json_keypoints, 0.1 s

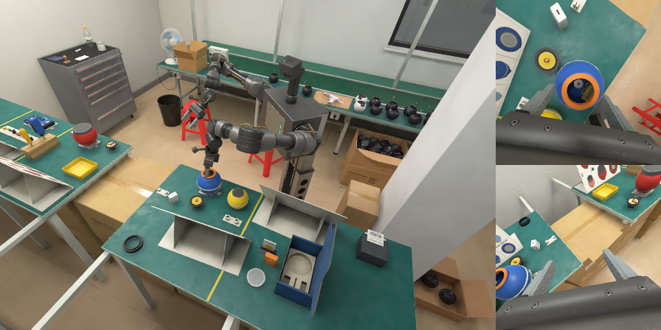R 583 -257 280, 74 20 -64, 26 -97 0, 89. L 549 76 186, 17 -8 -98, -45 -89 0, 88. Base. Camera 750 1039 1140, -30 -66 -68, -93 37 5
{"right": {"points": [494.3, -280.4, 357.0, 569.3, -203.9, 280.2, 597.3, -309.2, 280.0]}, "left": {"points": [528.9, 85.7, 304.1, 524.8, 27.8, 186.1, 572.9, 124.0, 186.2]}, "base": [0.0, 0.0, 0.000]}

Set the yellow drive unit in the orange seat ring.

{"right": {"points": [494.1, -279.2, 357.2, 569.2, -202.8, 280.4, 597.2, -308.1, 280.4]}, "left": {"points": [545.3, 115.5, 312.4, 537.2, 53.3, 196.8, 597.2, 142.7, 194.6]}, "base": [-0.1, 0.0, 0.000]}
